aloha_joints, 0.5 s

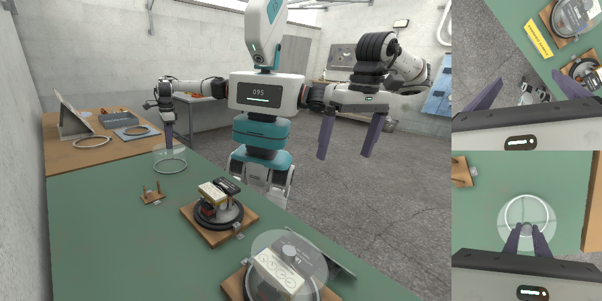R joints 77 84 -73 127 91 -94 -98, 333 -360 967, 0 0 -100, -64 -77 0, 29. L joints 130 58 -110 94 111 -103 71, 445 347 1134, 0 0 -100, 60 -80 0, 128. Torso joints 387. Base. Camera 1051 275 1363, -83 -39 -41, -44 90 3
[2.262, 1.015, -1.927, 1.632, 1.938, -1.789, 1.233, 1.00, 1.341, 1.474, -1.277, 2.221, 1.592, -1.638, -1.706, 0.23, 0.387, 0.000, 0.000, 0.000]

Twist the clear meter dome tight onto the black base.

[2.261, 1.015, -1.927, 1.631, 1.937, -1.789, 1.232, 1.00, 1.398, 1.424, -1.221, 2.202, 1.658, -1.734, -1.670, 0.15, 0.387, 0.000, 0.000, 0.000]
